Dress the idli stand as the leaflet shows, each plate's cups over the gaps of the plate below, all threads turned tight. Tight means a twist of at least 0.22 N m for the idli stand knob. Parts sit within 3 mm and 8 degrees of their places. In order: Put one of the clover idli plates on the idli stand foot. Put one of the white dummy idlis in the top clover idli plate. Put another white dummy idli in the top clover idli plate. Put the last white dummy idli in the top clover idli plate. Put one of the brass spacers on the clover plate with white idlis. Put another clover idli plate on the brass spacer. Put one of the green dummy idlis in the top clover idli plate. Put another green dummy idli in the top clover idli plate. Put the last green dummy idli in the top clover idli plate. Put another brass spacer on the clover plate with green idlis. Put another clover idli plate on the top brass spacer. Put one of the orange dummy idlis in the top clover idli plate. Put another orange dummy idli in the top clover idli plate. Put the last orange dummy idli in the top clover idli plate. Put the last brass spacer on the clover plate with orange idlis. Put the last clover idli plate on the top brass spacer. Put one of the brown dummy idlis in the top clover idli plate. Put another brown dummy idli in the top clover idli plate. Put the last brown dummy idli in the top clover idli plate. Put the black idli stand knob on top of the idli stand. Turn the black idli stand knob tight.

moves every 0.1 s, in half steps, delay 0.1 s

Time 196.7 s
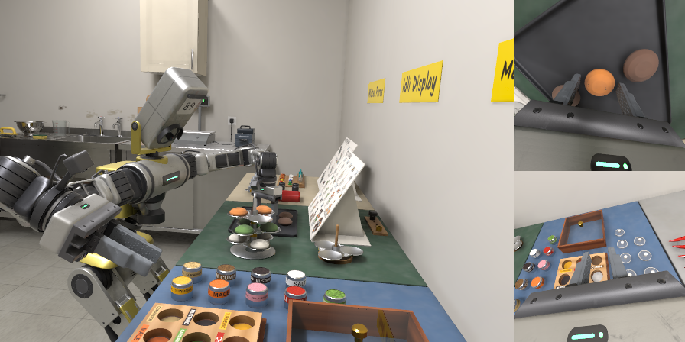C510 R466556378589546496495500400032e396557444 L512607594500600500429500571066e496557664

hold
L500500500
L500500500500500500494
hold
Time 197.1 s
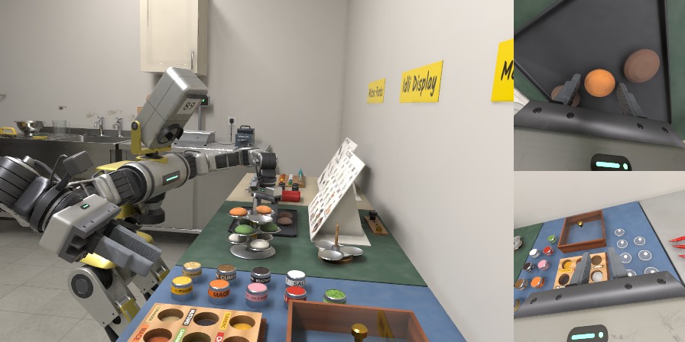C510 R466556378589546496495500400032e396557444 L512607594500600500429500571064e496558665

L500500500500500500494
hold
L500500500500500500494
hold
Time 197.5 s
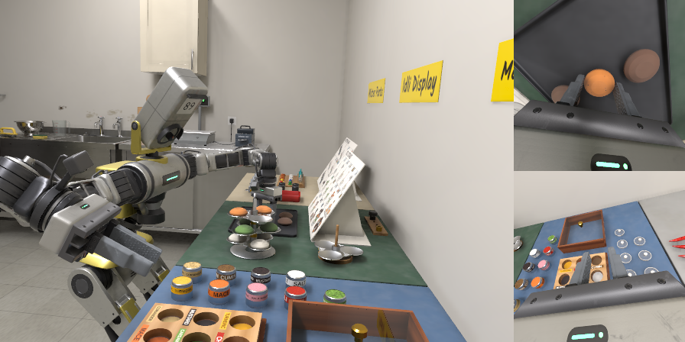C510 R466556378589546496495500400032e396557444 L512607594500600500429500571053e496558665

L500496500
L500478500
L501454496500500500494
L504434478
